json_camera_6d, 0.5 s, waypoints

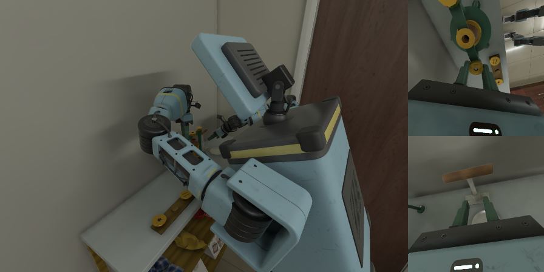R 47 10 1215, -66 43 62, 49 -38 79, 33. L -90 -2 886, 3 90 43, 44 37 -82, 28. Base. Camera 636, -3 -90 -43
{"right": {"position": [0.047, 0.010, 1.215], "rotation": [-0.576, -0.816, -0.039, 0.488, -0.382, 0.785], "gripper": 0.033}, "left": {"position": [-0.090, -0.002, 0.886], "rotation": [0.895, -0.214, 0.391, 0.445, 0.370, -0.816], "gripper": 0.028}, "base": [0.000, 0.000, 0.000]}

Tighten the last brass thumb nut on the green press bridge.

{"right": {"position": [0.047, 0.010, 1.215], "rotation": [-0.576, -0.817, -0.039, 0.488, -0.381, 0.785], "gripper": 0.033}, "left": {"position": [-0.091, -0.002, 0.886], "rotation": [0.827, 0.218, -0.518, -0.561, 0.367, -0.742], "gripper": 0.023}, "base": [-0.001, 0.000, 0.000]}
